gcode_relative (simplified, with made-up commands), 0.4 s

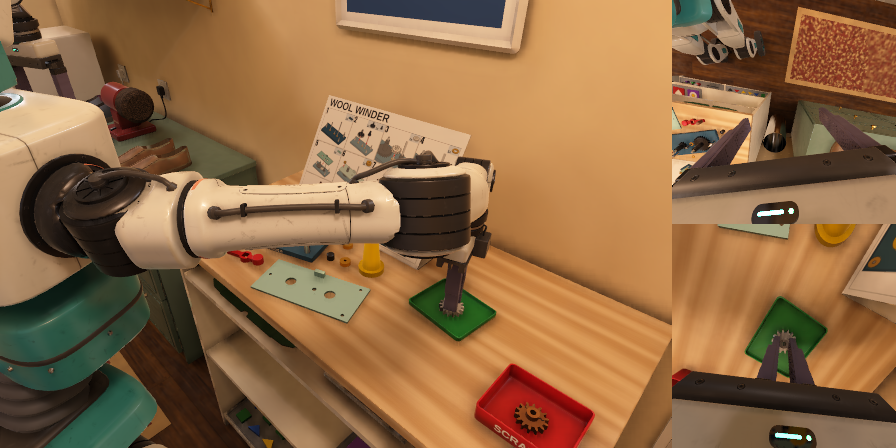R 458 -517 868, 0 0 -100, 100 -3 0, 16. L 363 369 1133, 0 0 -100, 0 100 0, 128. Base. Camera -193 -625 1454, 74 40 -54, 46 -89 -3

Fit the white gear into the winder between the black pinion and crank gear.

T1 G91 G1 X0.7 Y4.2 Z14.1 A0.0 B0.0 C0.0 S0.0
